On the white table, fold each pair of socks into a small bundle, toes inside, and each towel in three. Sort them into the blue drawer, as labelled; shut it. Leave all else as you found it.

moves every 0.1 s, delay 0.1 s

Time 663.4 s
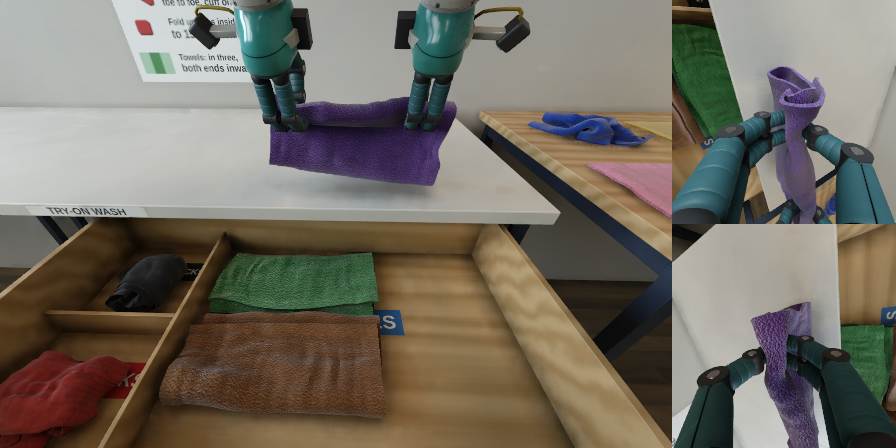C537 R533529352508589545484546413006t500480645i512503645m488503645e588485282 L489528348508589545516454587008t500523646i512497644m488499644e422453284 E500537

hold
hold
B498499499
B492493497
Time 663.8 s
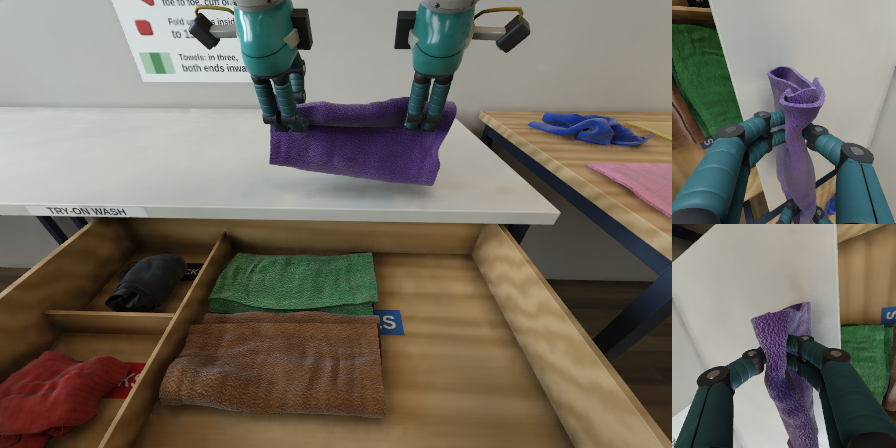C537 R533529352509589545484546413006t500480645i512503645m488503645e588485282 L489528348508589545516454587008t500523646i512497644m488499644e422453284 E500537

B484485495
B477477492
L503498497 B471472490
B468470489
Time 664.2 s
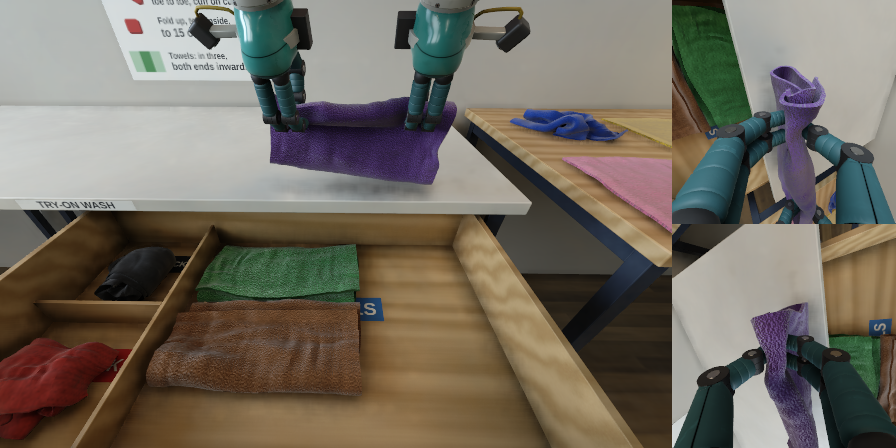C537 R533529352509589545484546413006t500480645i512503645m488503645e588485282 L489528348509589545516454587008t500523646i512497644m488499644e422453284 E500537

B469471490
B472474491
B478479492
B486486495
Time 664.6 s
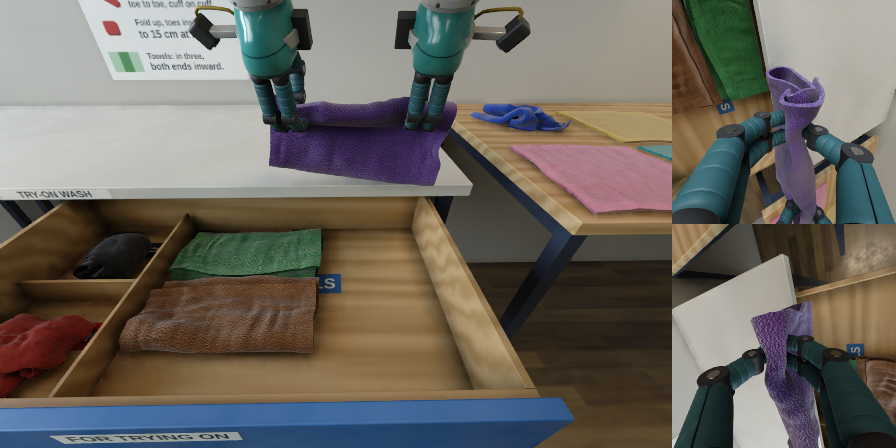C537 R533528352508589546484546413006t500480645i512503645m488503645e587485283 L489528348508589546516454587008t500523646i512497644m488499644e421453285 E500537

B494495498
hold
hold
hold
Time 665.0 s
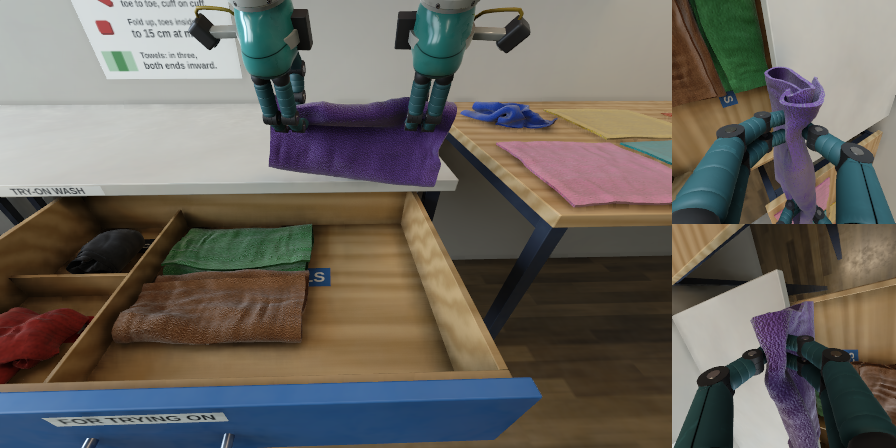C537 R533529352509589545484546413006t500480645i512503645m488503645e588485282 L489528348508589545516454587008t500523646i512497644m488499644e422453284 E500537

hold
hold
hold
hold
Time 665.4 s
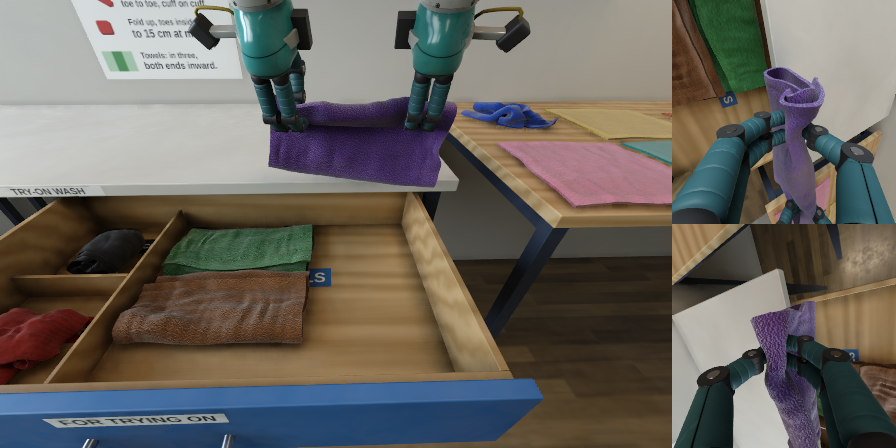C537 R533529352508589545484546413006t500480645i512503645m488503645e588485282 L489528348508589546516454587008t500523646i512497644m488499644e422453284 E500537

hold
hold
hold
E497504
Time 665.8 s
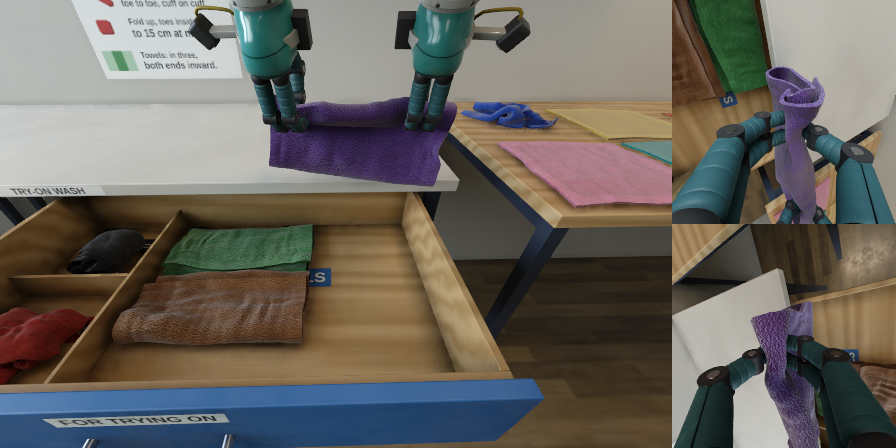C537 R533529352508589545484546413006t500480645i512503645m488503645e588485282 L489528348508589546516454587008t500523646i512497644m488499644e422453284 E500537

E488518
E478533
E476537
hold
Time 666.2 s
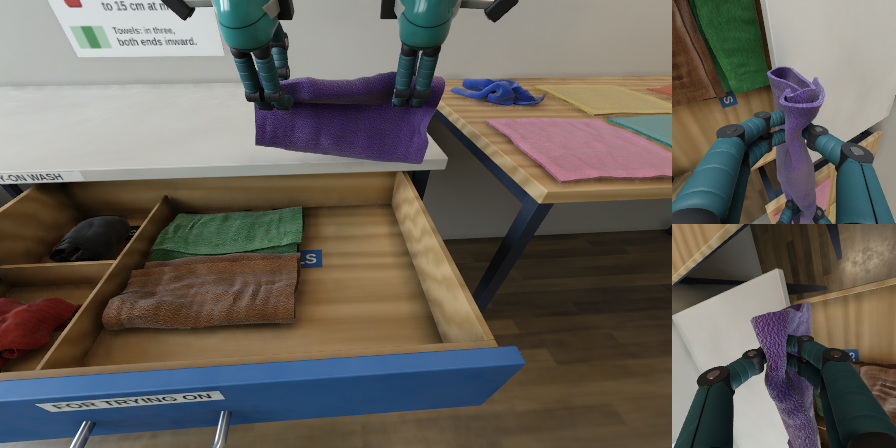C544 R523526355505589546491546412006t500480645i512503645m488503645e583483290 L479525347505589546509454588008t500523646i512497644m488499644e418451279 E495544

hold
hold
hold
hold
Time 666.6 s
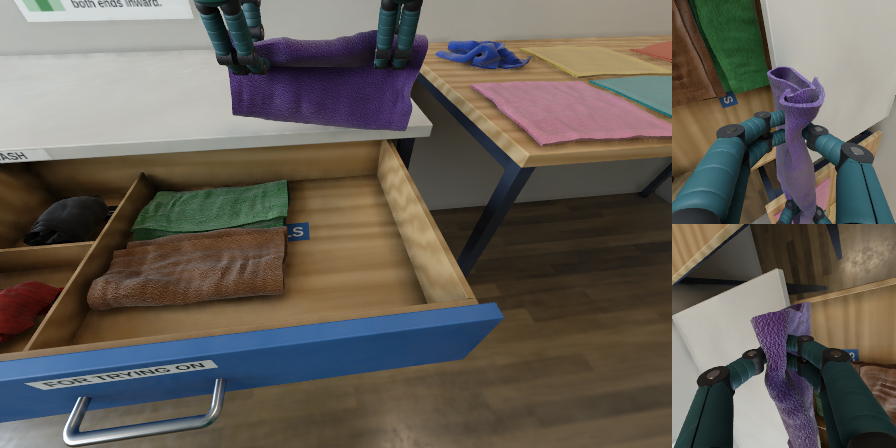C546 R521526356504589546492546412006t500480645i512503645m488503645e582482292 L477525347504589546507454588008t500523646i512497644m488499644e417450278 E494546

hold
hold
hold
hold
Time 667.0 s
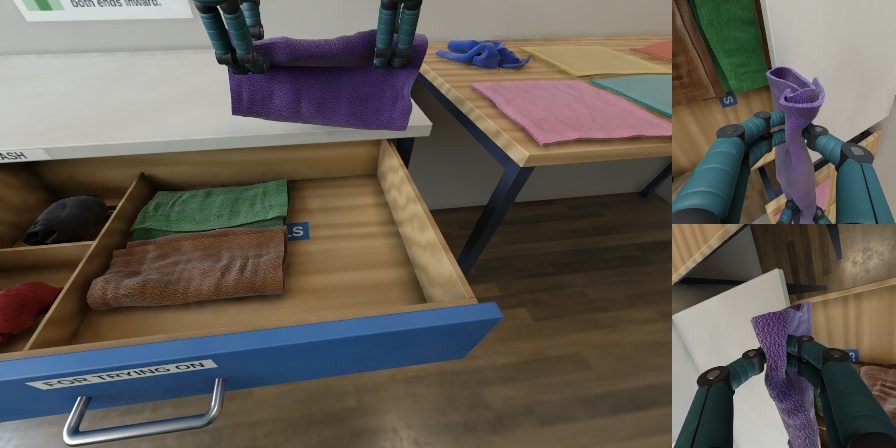C546 R521526356504589546492546412006t500480645i512503645m488503645e582482292 L477525347504589546507454588008t500523646i512497644m488499644e417450278 E494546

hold
hold
hold
hold
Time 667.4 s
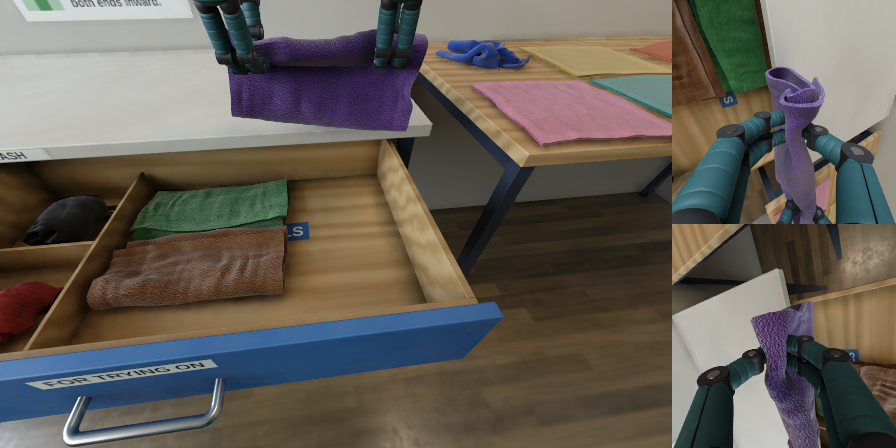C546 R521526356504589546492546412006t500480645i512503645m488503645e582482292 L477525347504589546507454588008t500523646i512497644m488499644e417450278 E494546

hold
hold
hold
R501492493501503500500 L502495502501503500500
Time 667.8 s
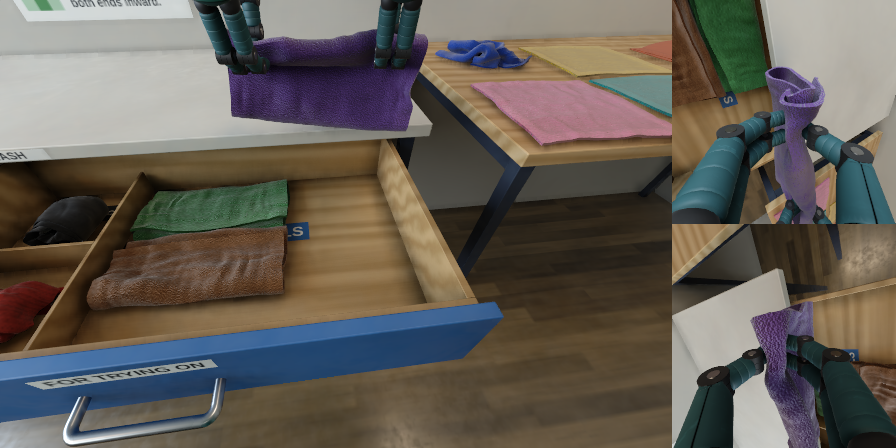C546 R521526356504589546492546412006t500480645i512503645m488503645e582482292 L477525347504589546507454588008t500523646i512497644m488499644e417450278 E494546

R503491486502507500500 L503492504502507501500
R503495483501508500500 L504493504502508501500
R503501482500508500500 L505498504501508501500
R503500482500509500500 L506500505500509501500
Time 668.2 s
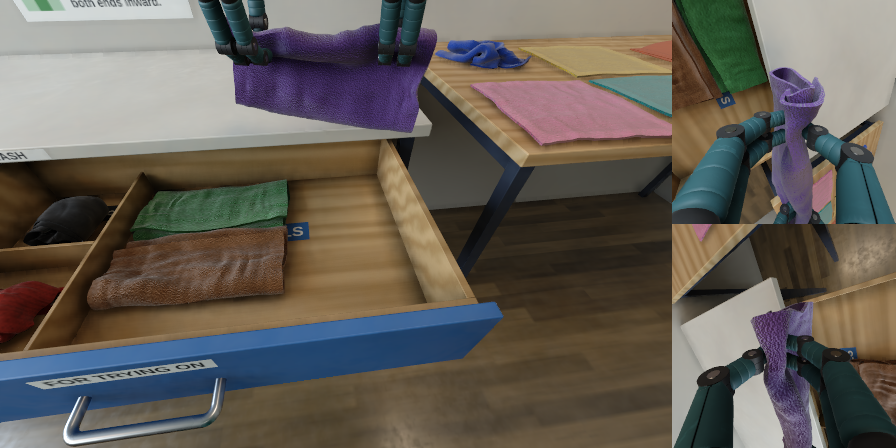C546 R522523349509588547483548414005t500480645i512503645m488503645e584483291 L479522349508588547517452586008t500523646i512497644m488499644e417450278 E494546

R503500482500509499500 L506500505501509501500
R502500481500510499500 L506500503501510501500
R502500480500510500500 L507500503501510501500
R502500479499511500500e499499501 L508500503501511501500
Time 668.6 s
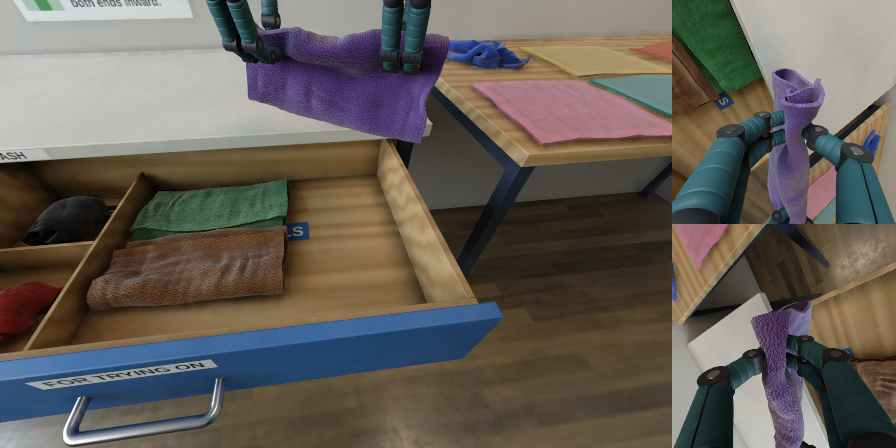C546 R523523341516588545472548417005t500481645i512503645m488503645e583484291 L482522351513588546530452582008t500523646i512497645m488499644e418451278 E494546

R502500479499512500500e499492502 L509500503500511501500
R502500479500512499500e498489503 L509500503500512501500
R502499479500512499500e497489503 L510499503501513501500
R502501478500513499500e495491503 L511501502502514502500
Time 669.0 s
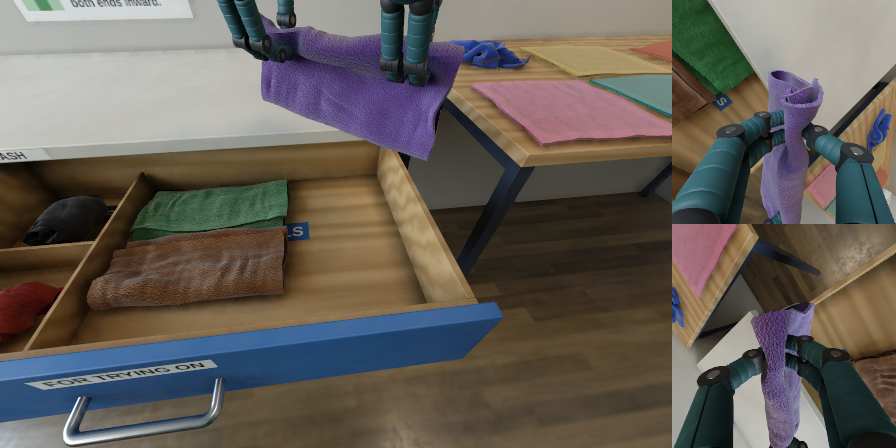C546 R524523331524588542458548423005t500481645i512503645m488503645e583481292 L486522352520588544545452575008t500523646i512497645m488499644e419452279 E494546

R502500478500515499500e494490504 L512500502502514502500
R501501478500516499500e491491504 L514501500502515501500
R500502478500517499500e489492504 L516502499503516501500
R499503478500517499500e488494503 L517503498504517501500
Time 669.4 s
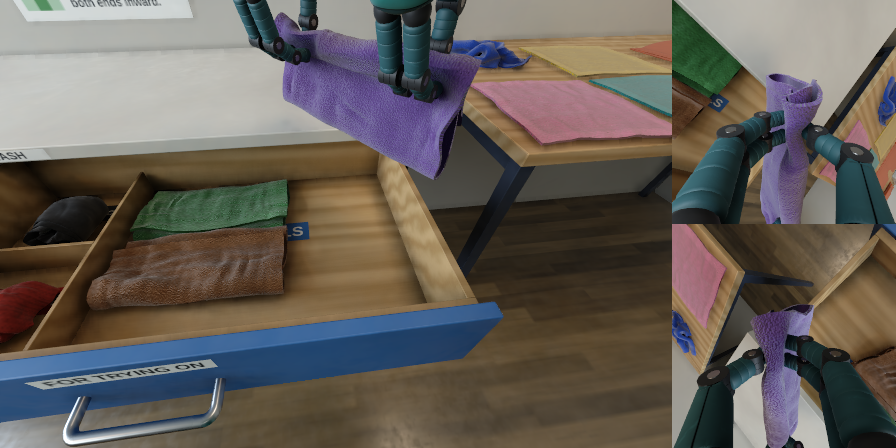C546 R525524322534587535442549435005t500481645i512503645m488503645e579477294 L493523352528587541562451562008t500523646i512497645m488499644e421454280 E494546

R499504478500517499500e488491503 L518504497504518501500
R498506478500518499500e487489504 L519505496503518501500
R498506480500518498500e486489504 L520506495503517501500
R498507483500518498500e486492503 L520507495503517501500
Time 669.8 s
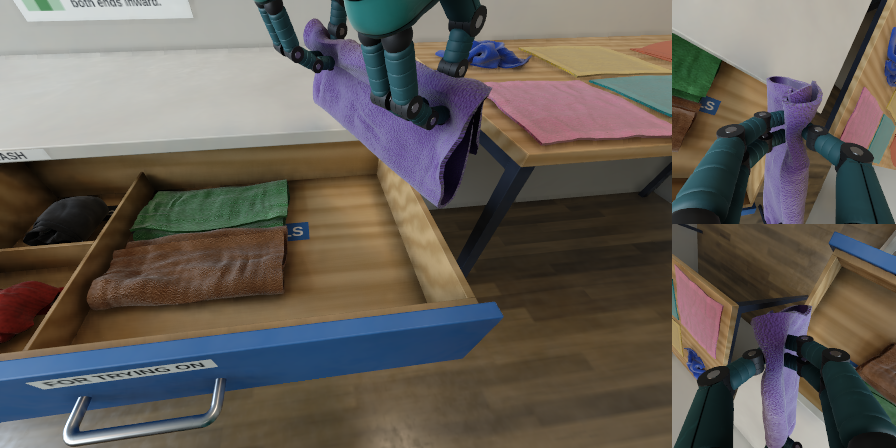C546 R525526312544586526428551452005t500481645i512503645m488502645e573472295 L501525350537585537576449541008t500523646i512497645m488499644e423458281 E494546

R497507485501517499500e487495502 L519507496504517501500
R497509487500516499500e488496501 L518509496504516500500
R496512488500514499500e487496501 L517513496503515499500
R496517490501513498500e487498501 L516517497503513499500
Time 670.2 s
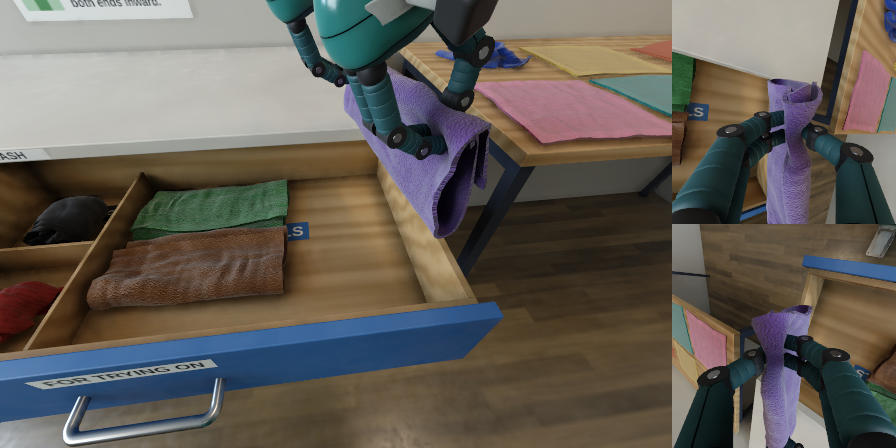C546 R523530306550585515420552471005t500481645i512503645m488502645e567470296 L510529348545584531583448519008t500522646i512497645m488499644e427464282 E494546

R497522491500512498500e487501500 L515522497503512499500
R497524493500511498500e487502500 L514524497503511499500
R497524495501510499500m500486493e487501500 L512525498503510498500
R498525496501508499500e487501500 L509525498502509498500
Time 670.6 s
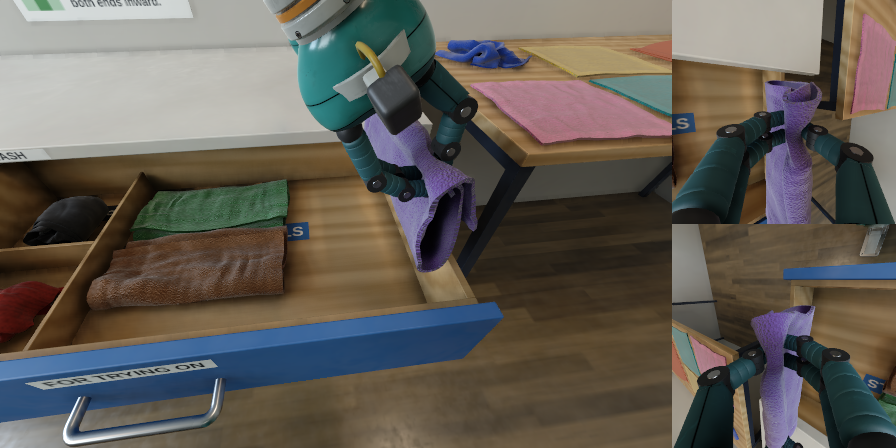C546 R522540303555583507418555485005t500481645i512503645m488502645e561471296 L516539346551582527584446503008t500522646i512497645m488499644e431473282 E494546

R498523498500507499500e488500499 L506522500502508499500
R499520500500504499500e488498499 L504520501
R500519500500501499500e489499499 L502520500501501499500
R501518500500500499500e492504499 L502519500
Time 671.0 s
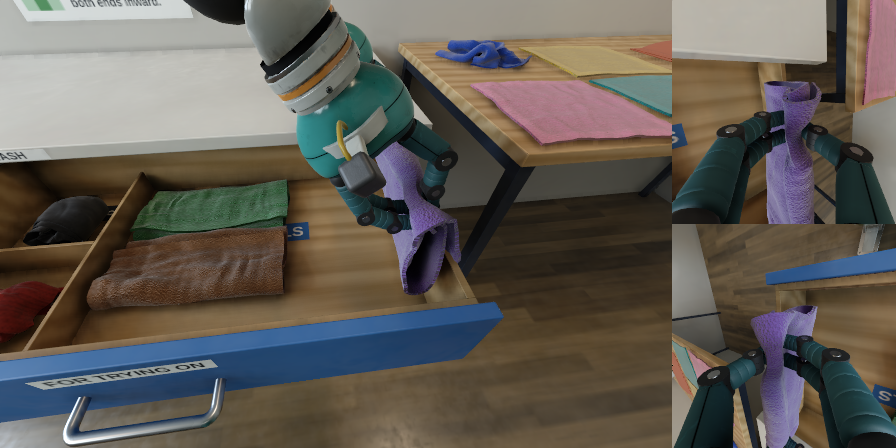C546 R522551303557582504419557490005t500481645i512503645m488502644e556471296 L518549346555580524583444496008t500522646i512497645m488499644e435481281 E494546

R501517500e495508499 L502517501500501499500
R502517500500501499500 L502517500500501499500
R502517500 L501517500500500499500
R502516500501500499500 L501516501501500499500
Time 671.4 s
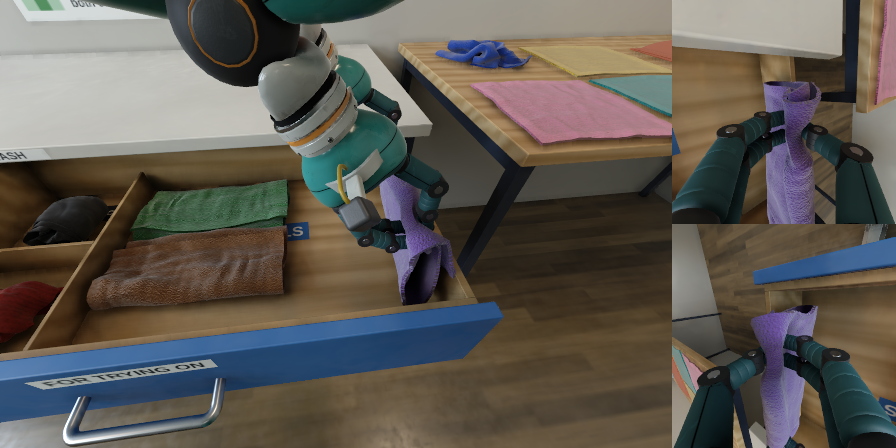C546 R523557303558581504419558490005t500481645i512503645m488502644e554475295 L519556346556580524582444496008t500522646i512497645m488499644e437487280 E494546

R502514500 L500515500
R501509500 L500509500500500499500
R500503500500500500500
hold
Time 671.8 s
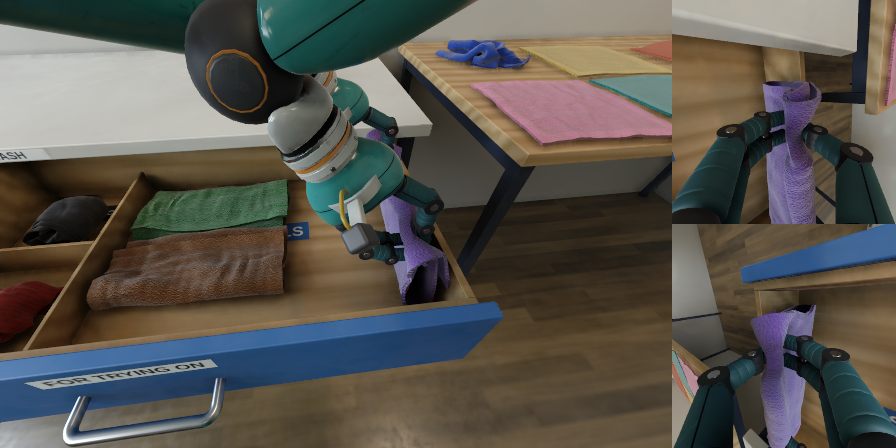C546 R523561303559581504420559490005t500481645i512503645m488502644e553477294 L519560347557579524582442496008t500522646i512497645m488499644e438490279 E494546

hold
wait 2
R500503499 L500504500
R500506499 L500507499
R500509498 L499510499
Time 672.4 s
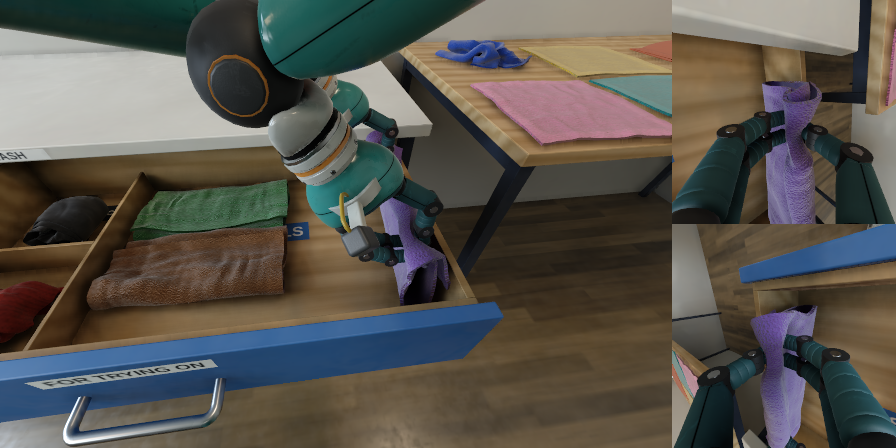C546 R523562303559581504420559490005t500481645i512503645m488502644e553478294 L519561346557579524582442496008t500522646i512497645m488499644e439491279 E494546

R500509499 L499510500
R500509499499500500500 L499510499
R499510499 L499510499500501500500
R499511499 L498512500499501501500
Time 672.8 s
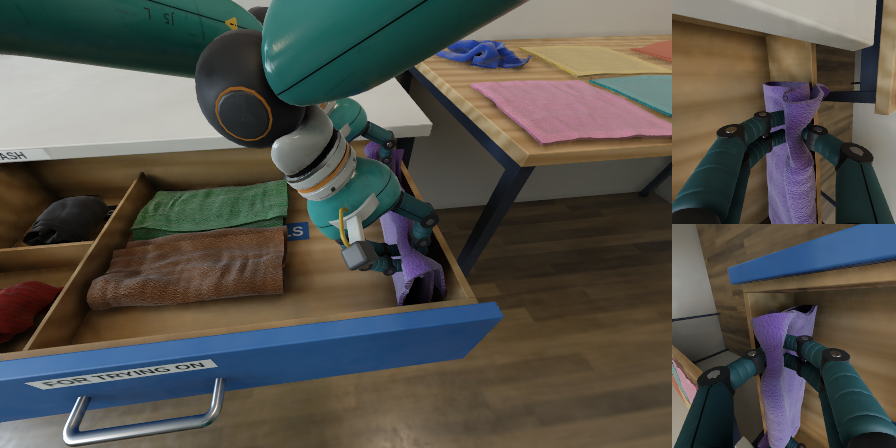C546 R523567302559581504420559489005t500481645i512503645m488502644e552481293 L518566346557579524582443496008t500522646i512497645m488499644e440494278 E494546

R498512499500500501500 L498513499499500501500
R496513499 L495513499500499501500
R493513499500501502500 L493514499500500502500
R490513498500501503500 L491513500500500502500
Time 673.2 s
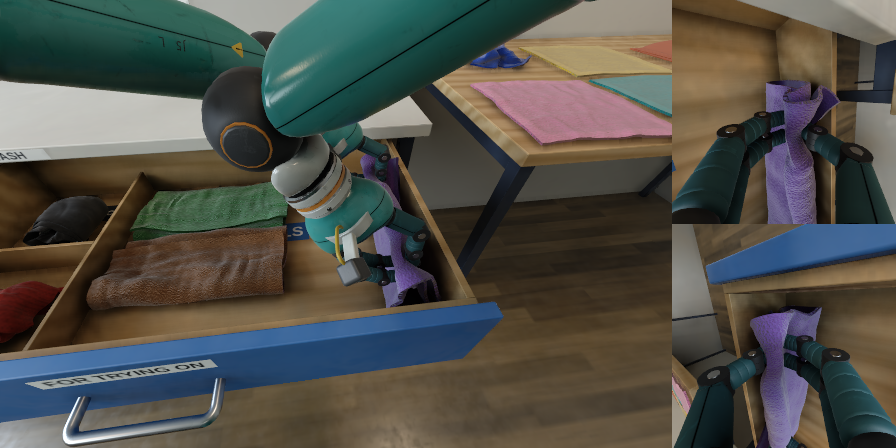C546 R521572302557582503419557489005t500481645i512503645m488502644e550485292 L516572346555580523583444497008t500522646i512497645m488499644e442496277 E494546

R489513498500500503500 L489512500500499503500
R488512499499500503500 L487512499500499503500
R487511498499500504500 L487511499500500503500
R487510498500501504500 L487510499500500504500
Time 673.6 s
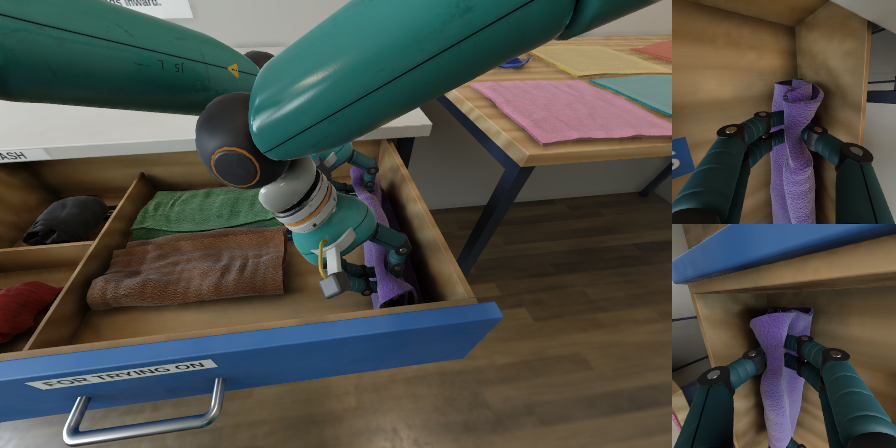C546 R516577301553585502416553489005t500481645i512503645m488502645e547489290 L511577345551583523585448497008t500522646i512497645m488499645e441498276 E494546

R487508498500501504500 L488508499500499504500
R487507498500500504500 L488507499500499504500
R488506498500500504500 L488506499500499504500
R488506498499500505500 L488505499500499504500
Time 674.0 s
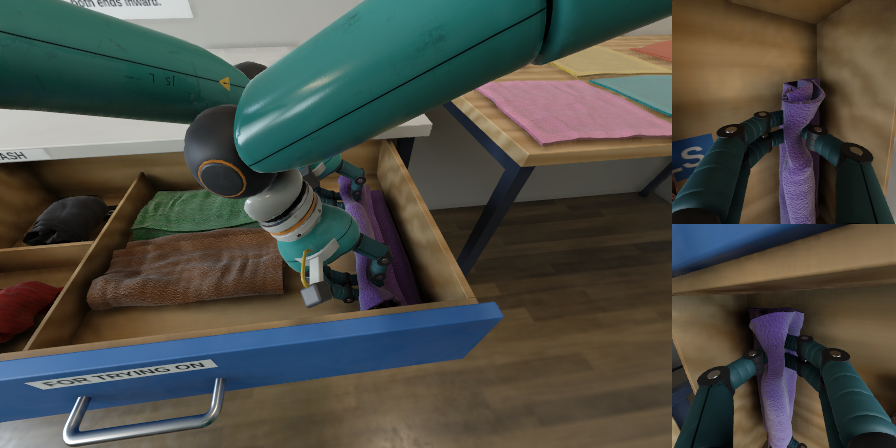C546 R511581301549587502413549489005t500481645i512503645m488502645e545492289 L506580345546586523588453499008t500522645i512497645m488499645e439498276 E494546

R489505499499501505500 L489504500500499504500
R491504498500501504500 L491504499499500504500
R492503498500500503500t500523489 L492503499499500504500
R492503499500500503500e496499499 L492503499500499503500
